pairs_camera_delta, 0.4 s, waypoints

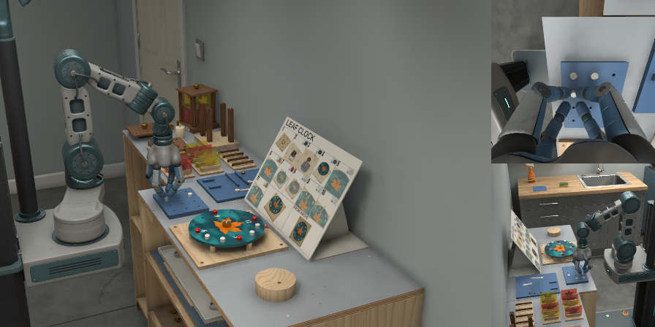R -253 84 2007, 0 93 37, 93 14 -33, 21, tips 0 -20 157, 20 0 157, 0 20 158, -20 0 158. Base. Camera 871, 0 -93 -38

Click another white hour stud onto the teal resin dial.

position x=+2 y=+4 z=+2 rotation rx=+0.0 ry=+0.2 rz=+0.0 grip=+1 index index_x=+0 index_y=+0 index_z=+1 middle middle_x=+0 middle_y=+0 middle_z=+0 ring ring_x=+0 ring_y=+0 ring_z=+0 | base forward=+0 left=+0 turn_left=+0.0
